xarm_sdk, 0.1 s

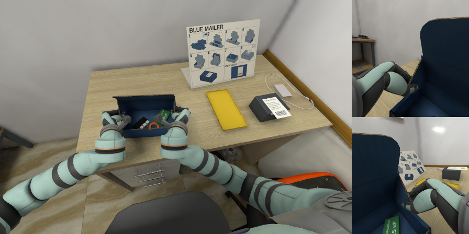R 479 -96 118, 78 26 -56, 37 -93 9, 0, tips 16 33 104, 20 48 107, 4 43 105. L 506 112 119, 70 -44 -57, -58 -81 -8, 0, tips 15 -34 104, 17 -47 107, 3 -43 105. Base. Head -12 47. Camera 145 -16 573, 55 -14 -82, -20 -98 3
right.set_servo_cartesian([479.5, -96.0, 118.2, 171.1, -55.3, 29.1])
right.set_gripper_position(0)
right.move_thumb(15.6, 32.8, 103.7)
right.move_index(20.2, 47.8, 107.1)
right.move_middle(4.4, 43.1, 105.1)
left.set_servo_cartesian([505.6, 112.3, 119.1, -171.7, -55.1, -42.4])
left.set_gripper_position(0)
left.move_thumb(15.3, -33.6, 103.9)
left.move_index(17.2, -47.1, 106.8)
left.move_middle(3.5, -43.4, 105.5)
base.move(0.0, 0.0, 0.0)
head.move(-12.0, 46.9)

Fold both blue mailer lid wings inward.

right.set_servo_cartesian([474.4, -97.3, 96.5, 170.0, -55.9, 32.3])
right.move_thumb(12.5, 48.7, 96.9)
right.move_index(16.6, 28.4, 99.2)
right.move_middle(4.3, 37.8, 102.4)
left.set_servo_cartesian([500.3, 114.2, 98.4, -170.4, -56.4, -45.6])
left.move_thumb(12.9, -50.7, 96.7)
left.move_index(16.2, -27.3, 98.9)
left.move_middle(3.5, -37.3, 102.4)
base.move(0.2, -0.1, 0.0)
